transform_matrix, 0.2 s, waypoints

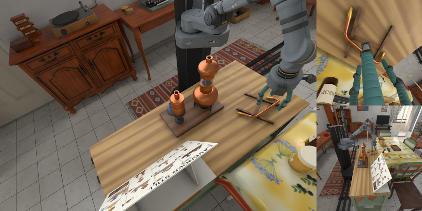R 474 364 63, -9 10 -99, -79 -61 1, 81. Base. Camera 989 10 722, -57 -22 -79, -15 98 -16
matrix: 0.608 -0.789 -0.088 0.474 -0.783 -0.614 0.097 0.364 -0.130 0.010 -0.991 0.063; gripper: 0.081
base: 0.000 0.000 0.000

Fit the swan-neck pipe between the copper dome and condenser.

matrix: 0.609 -0.789 -0.079 0.476 -0.783 -0.614 0.096 0.364 -0.125 0.003 -0.992 0.056; gripper: 0.041
